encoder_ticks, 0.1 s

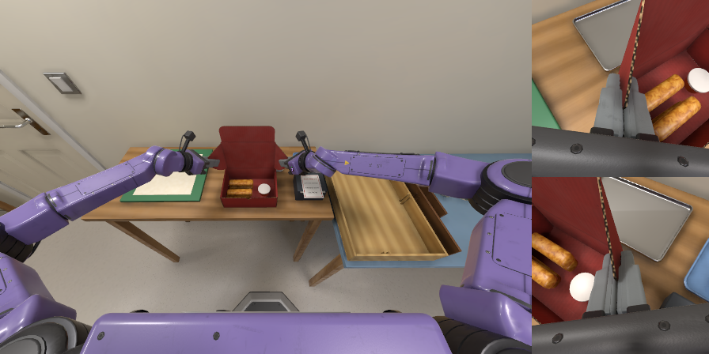R joints 104 44 61 106 49 29 40, 600 -70 159, 59 49 -64, 65 -76 1, 5. L joints 78 66 91 106 73 36 -9, 603 201 157, 59 -50 -64, -65 -76 -1, 5. Torso joints 816. Base. Head 0 52. Camera 124 0 665, 62 0 -78, 0 -100 0
3229,2543,2740,3259,2608,2373,2505,5,2936,2797,3081,3256,2873,2461,1943,5,816,0,0,2048,2048,2635

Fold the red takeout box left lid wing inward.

3187,2515,2789,3295,2394,2555,2698,0,2938,2787,3072,3323,2580,2521,2280,0,816,0,0,2048,2048,2635
